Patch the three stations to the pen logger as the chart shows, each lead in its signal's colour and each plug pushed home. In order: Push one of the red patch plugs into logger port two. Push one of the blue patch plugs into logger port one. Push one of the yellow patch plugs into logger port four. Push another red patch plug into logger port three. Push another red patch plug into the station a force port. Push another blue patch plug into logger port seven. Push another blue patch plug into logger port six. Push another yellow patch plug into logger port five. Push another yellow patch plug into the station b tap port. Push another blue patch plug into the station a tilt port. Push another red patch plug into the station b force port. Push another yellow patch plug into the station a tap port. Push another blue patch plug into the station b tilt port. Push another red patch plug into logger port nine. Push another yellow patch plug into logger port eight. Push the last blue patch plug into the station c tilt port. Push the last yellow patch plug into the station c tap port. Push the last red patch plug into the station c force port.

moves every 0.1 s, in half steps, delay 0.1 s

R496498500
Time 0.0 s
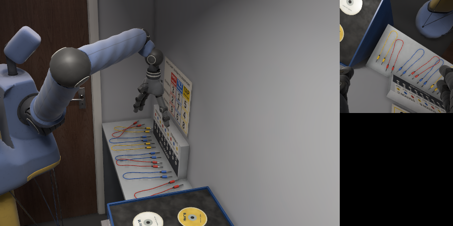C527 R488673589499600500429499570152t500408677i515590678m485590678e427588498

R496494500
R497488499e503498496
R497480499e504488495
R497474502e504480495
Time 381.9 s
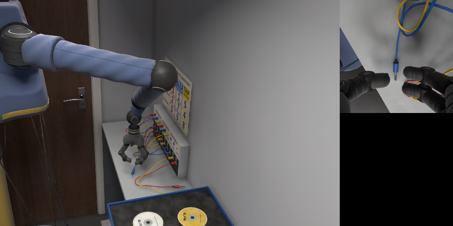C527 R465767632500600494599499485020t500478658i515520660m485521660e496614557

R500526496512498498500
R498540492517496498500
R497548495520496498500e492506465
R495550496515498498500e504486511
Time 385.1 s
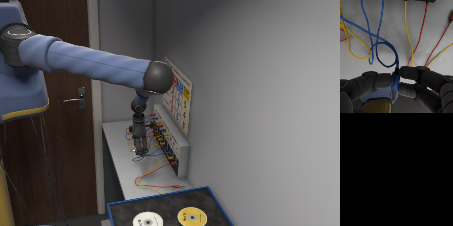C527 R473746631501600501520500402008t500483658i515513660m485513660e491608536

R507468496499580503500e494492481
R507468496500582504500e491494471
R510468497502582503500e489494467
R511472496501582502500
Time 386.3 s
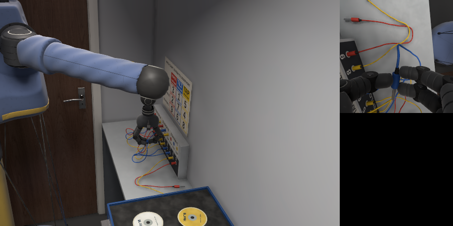C527 R484736632501600507401500511007t500483658i515513660m485513660e487609527

R522500515503582498500e503504510
R523500517503582498500e506498515
R522500515503580496500e506506515
R527506515503578496500e506512519
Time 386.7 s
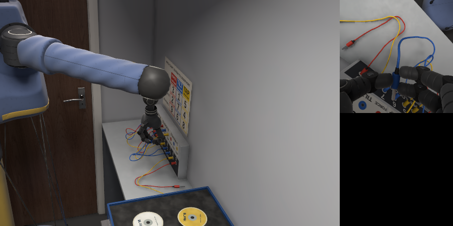C527 R490736636506600507426500567007t500483658i515513660m485513660e489610530

R539518517503570496500
R544530517501550497500
R537532514501526497500
R528524510
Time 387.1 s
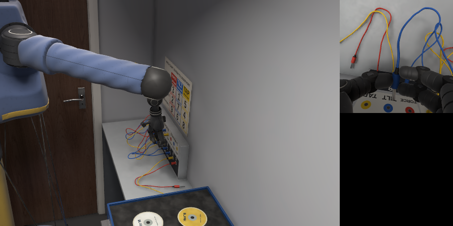C527 R499742639510599504463500593007t500483658i515513660m485513660e491614536

R516510505
R506498503
R504494503
hold
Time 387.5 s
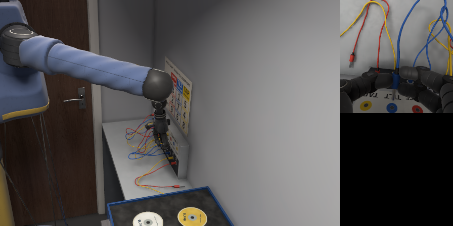C527 R503744640510599504464500593007t500483658i515513660m485513660e491615537

hold
R499498503
hold
hold
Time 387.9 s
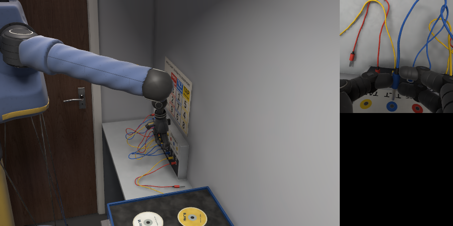C527 R503744641511599504464500593007t500483658i515513660m485513660e491615537

hold
R505494502498500501500
R515494503496498505500
R516494505
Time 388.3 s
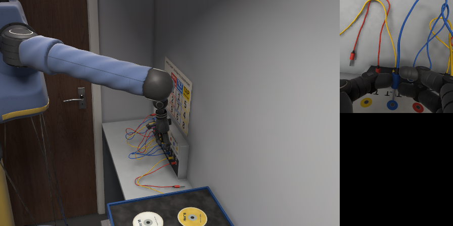C527 R506744641509600503463500593007t500483658i515513660m485513660e491615539

R516496507
R513498507e503496510
R512498505
R515496506
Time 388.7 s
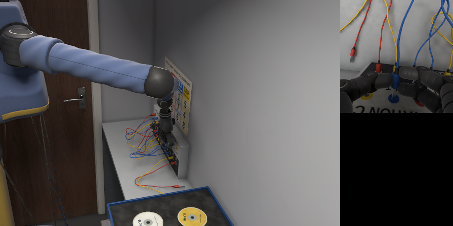C527 R509744642508600503463501593007t500483658i515513660m485513660e492614541

R513496507
R509496504
hold
Rm500494496
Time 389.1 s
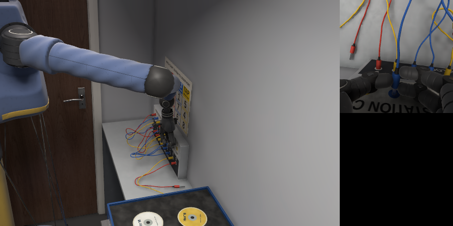C527 R511744643508600503463501593007t500484658i515513660m485513660e492614542

hold
Rt500506497i500494497m500495497
Rt500502499i500498499m500498499
Rt500499500i500501500m500501500
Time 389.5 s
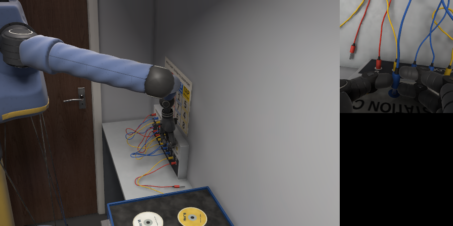C527 R511744643508600503463501593008t500483658i515514660m485513660e492614542

Rt500498500i500502500m500502500
Rt500497500i500503500m500503500
Rt500496500i500503500m500504500
Ri500503499
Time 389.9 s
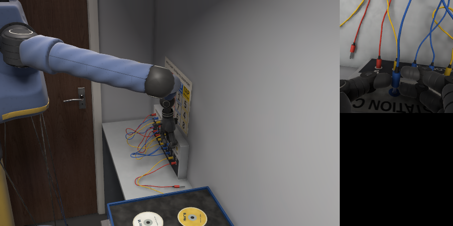C527 R511744643508600503463501593014t500480659i515517660m485516660e492614542

Rt500499499
R493496499t500501500i500502500m500502500
R482498496501504502500t500501500
R474498494499508503500
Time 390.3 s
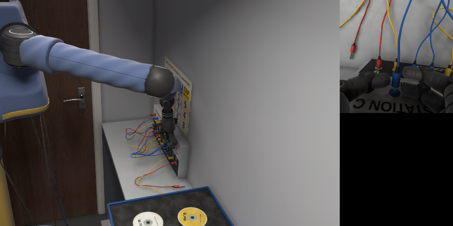C527 R509744642508600503465500594018t500479658i515519660m485519660e492614541

R471498493498508501500
R472496495498506501500
R482498496
hold
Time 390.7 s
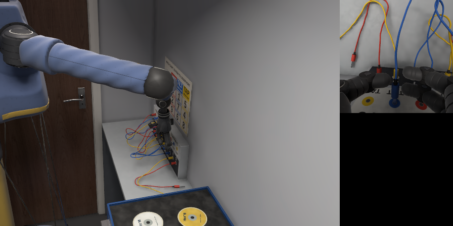C527 R505744641507600502469501595018t500479658i515519660m485519660e492615540

hold
R497496502t500505500i500495500m500495500
hold
Ri500495500m500495500
Rt500503500i500495500m500495500
